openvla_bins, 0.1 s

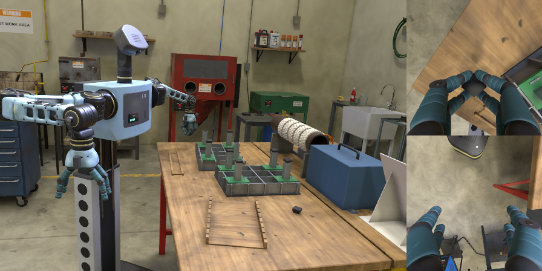R -342 162 908, -6 97 25, 100 5 5, 112, tips 19 -64 131, 19 64 131, -19 64 131, -19 -64 131. L -96 -16 2107, -6 96 26, 79 20 -58, 2, tips 20 8 129, 19 -10 130, -19 -11 129, -19 10 130. Base. Camera 619, 6 -97 -25

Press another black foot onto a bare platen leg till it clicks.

128 128 128 128 128 128 255 128 128 128 128 128 128 128 128 128 128 128 128 138 119 114 127 130 129 1 128 128 128 128 128 128 128 128 128 128 128 128 128 128 128
